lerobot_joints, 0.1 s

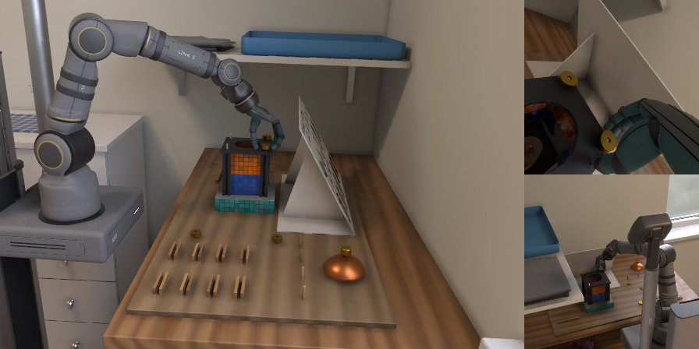R joints 10 12 36 102 -20 33 20, 506 184 994, 0 -1 -100, 96 28 -1, 32, tips 13 17 105, 20 61 105, 5 62 105. Torso joints 494. Base. Camera 579 -1007 1344, -6 94 -34, 100 8 3
{"j1.pos": 10.1, "j2.pos": 11.6, "j3.pos": 35.9, "j4.pos": 102.4, "j5.pos": -20.5, "j6.pos": 33.1, "j7.pos": 20.2, "grip.pos": 40, "thumb_x.pos": 12.5, "thumb_y.pos": 16.7, "thumb_z.pos": 104.5, "index_x.pos": 20.1, "index_y.pos": 61.4, "index_z.pos": 105.3, "middle_x.pos": 5.5, "middle_y.pos": 61.9, "middle_z.pos": 105.4, "t1.pos": 494.4, "forward.pos": 0.0, "left.pos": 0.0, "turn_left.pos": 0.0}

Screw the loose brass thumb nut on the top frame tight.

{"j1.pos": 30.2, "j2.pos": 19.9, "j3.pos": 53.9, "j4.pos": 97.8, "j5.pos": -0.8, "j6.pos": 36.3, "j7.pos": -25.8, "grip.pos": 41, "thumb_x.pos": 12.7, "thumb_y.pos": 16.4, "thumb_z.pos": 104.5, "index_x.pos": 20.1, "index_y.pos": 60.9, "index_z.pos": 105.2, "middle_x.pos": 5.5, "middle_y.pos": 62.3, "middle_z.pos": 105.4, "t1.pos": 494.3, "forward.pos": 0.1, "left.pos": -0.1, "turn_left.pos": 0.0}
